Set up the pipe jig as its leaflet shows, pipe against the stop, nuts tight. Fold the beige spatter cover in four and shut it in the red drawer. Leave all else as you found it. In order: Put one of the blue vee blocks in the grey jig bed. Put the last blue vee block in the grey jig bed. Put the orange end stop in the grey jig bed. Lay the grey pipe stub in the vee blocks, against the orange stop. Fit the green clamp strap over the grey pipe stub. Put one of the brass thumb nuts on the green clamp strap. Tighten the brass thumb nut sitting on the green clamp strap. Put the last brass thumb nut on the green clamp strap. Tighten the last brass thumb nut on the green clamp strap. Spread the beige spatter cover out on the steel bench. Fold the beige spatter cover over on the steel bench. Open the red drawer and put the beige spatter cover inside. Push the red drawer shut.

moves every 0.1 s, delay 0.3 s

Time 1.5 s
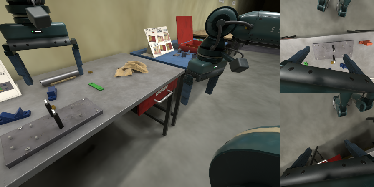C534 R546558333500600500414500449110e610513294 L444538326501600500413501451110e415496257 E470533

hold
R500498500 L500498500
R500493500e500493500 L500493500e500493500
R500487500e500486500 L500487500e500486500
R500481500e500481500 L500481500e500481500
R500476500e499478499 L500476500e501479500
R500474500e499477499 L500474500e502478500
R500478500e500479500 L500478500e500479500
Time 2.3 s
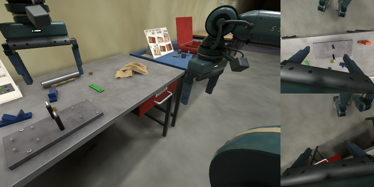C534 R546558333500600500414500449110e610513294 L444537326501600500413501451110e415496257 E470533

R500479500e500479500 L500479500e500479500
R500480500e500479500 L500479500e500479500
R500479500e500479500 L500479500e500479500
R500479500e500479500 L500480500e500479500
R500480500e500480500 L500481500e500480500
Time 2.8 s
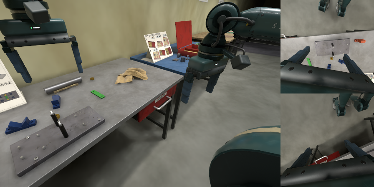C534 R546557333500600500414500450110e610512294 L444536326501600500413501451110e415496257 E470533

R500481500e500481500 L500481500e500481500
R500482500e500481500 L500481500e499481500
R500481500e500480500 L500480500e499480500
R500480500e500480500 L500480500e500479500
R500481500e500481500 L500481500e499480500
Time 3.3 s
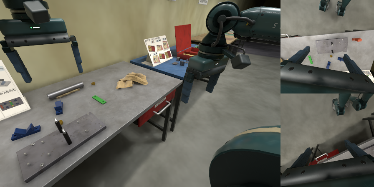C534 R546557333500600500414500450110e610512294 L444536326501600500413501451110e415496257 E470533

R500485500e501483501 L500486500e498481500
R500492500e501489501 L500492500e498488500
hold
hold
hold
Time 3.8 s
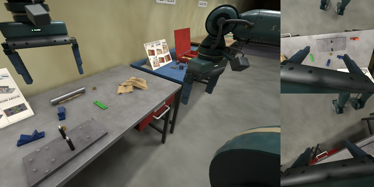C534 R546558333500600500414500450110e610513294 L444538326501600500413501451110e415496257 E470533

L500499500
hold
E509502
E533509
E565517
E591524
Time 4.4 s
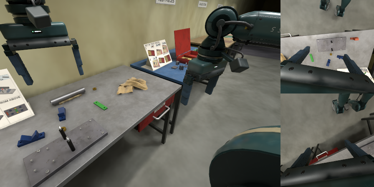C534 R546558333500600500414500450110e610513294 L444537326501600500413501451110e415496257 E471533

E599526
E585523
E554515
hold
hold
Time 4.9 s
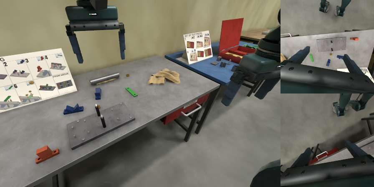C540 R582556309500600500401500485110e627511249 L484535340501600500401501487110e431494287 E492539

hold
hold
hold
hold
R501504500500504500460 L491507496500496500460
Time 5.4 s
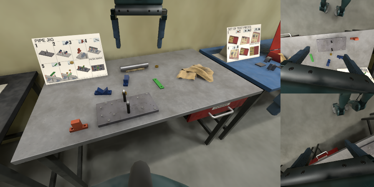C542 R592555297500600500400500499110e628510232 L499535341501600500400501500110e440493296 E500541

R502509500500509500500 L480514492500491500500
R502513500500513500500 L470520488500487500500
R502515500500515500500 L464525486500484500500
R503517499500517500500 L462527484500483500500e457500488
R503517499500517500500 L462526484500483500500e460500486
R503517499500517500500 L462526484500483500500e462503485
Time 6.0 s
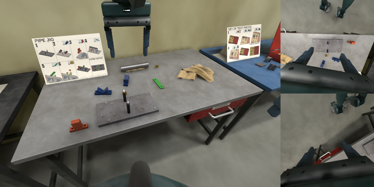C542 R593561297499600500401500516078e629512231 L488543337501600500402501483077e425494294 E500541

R503517500500517500500 L462527484500483500500e463506485
R503517500500517499500 L462527484499484500500e465507484
R503517499500517499500 L462526484499484500500
R503517499500517500500 L462526484500483500500
R504517500500517500500 L462526484500483501500
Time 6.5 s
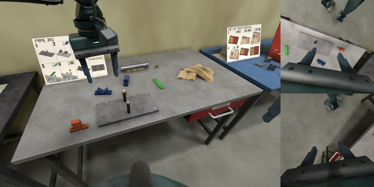C542 R595570297500600500412500547070e629513230 L467558328501600500412501453070e404496286 E500541

R504517500500516500500 L462527484500483501500
R503517500500516500500 L463527485500483500500e467524480
R503517499500517500500 L463527484500483500500e466533480
R503517499500517500500 L462527484499483500500e467537478
R503517500501517500500 L462527484500483501500e468540474
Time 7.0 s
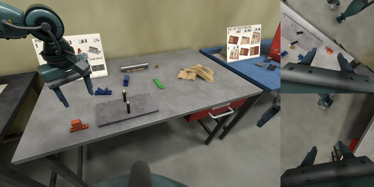C542 R597580297500600500431500572070e629513231 L447572320501600501431501427070e386505275 E500541

R503517500500517500500 L462527484500483501500
R503517499500516500500 L462527484500484500500e477536467
R503517499500516500500 L463526485499484500500e480533465
R502514500500514499500 L468522486500486501500
R502511500500511500500 L475517489500489501500
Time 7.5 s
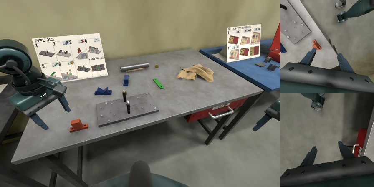C542 R598589297499600500457500590070e629513232 L426586311501600500457501410070e370525260 E500541

R501506500500506500500 L487509494
R501501500 L496503498499498500500
hold
hold
L502505511500497500488
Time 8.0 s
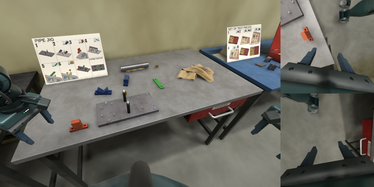C542 R599594297500600500472500596070e630514233 L416594307500600500473500404070e366533250 E500541

L505510523501493500500
L507515534500489501500
L508518540500487501500
L509520543501486500500
L510519543501486500500
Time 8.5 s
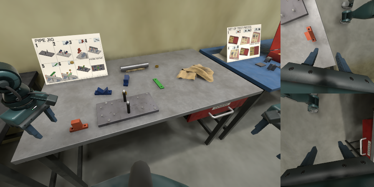C542 R599593297500600500472500596070e630514233 L417598315500600500482500402058e369530259 E500541

L508516537501488500500
L506512528501491500500
L504506515
hold
hold
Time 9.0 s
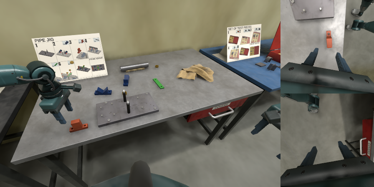C542 R599593297500600500472500596070e629514233 L422607335500600500505500400058e379529278 E500541

L499500500
hold
B507498500
B518495499
B532492498
B543490497
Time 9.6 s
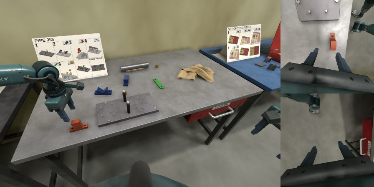C542 R599593297500600500472500596070e630514234 L422607337500600500506500400058e380529280 E500541

R500501501500500500500 B552487496
B558485496
B561485496
B560485496
B556486496
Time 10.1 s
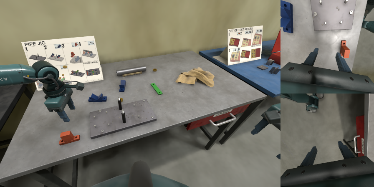C542 R599593297500600500472500596070e631514236 L422607337500600500506500400058e381529283 E500541

B550487497
B541490497
B530492498
B517496499
hold
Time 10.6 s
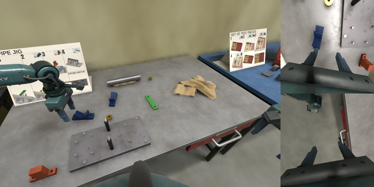C542 R599594297500600500472500596070e630514234 L422607337500600500506500400058e380529281 E500541

hold
hold
hold
hold
hold
